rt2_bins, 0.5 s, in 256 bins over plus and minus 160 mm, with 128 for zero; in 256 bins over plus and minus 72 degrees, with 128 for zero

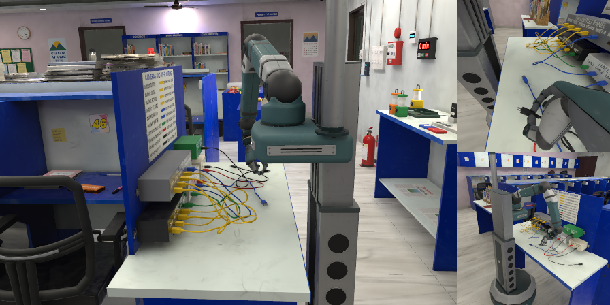R 111 -340 73, -56 8 -83, 50 83 -26, 1, tips 18 34 106, 20 56 108, 7 45 63. Base. Camera 142 1177 546, 7 -97 -24, -100 -7 -3

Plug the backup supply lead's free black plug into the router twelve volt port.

0 127 130 79 144 106 153 255 128 128 128 128 128 128 128 128 128 128 128 128
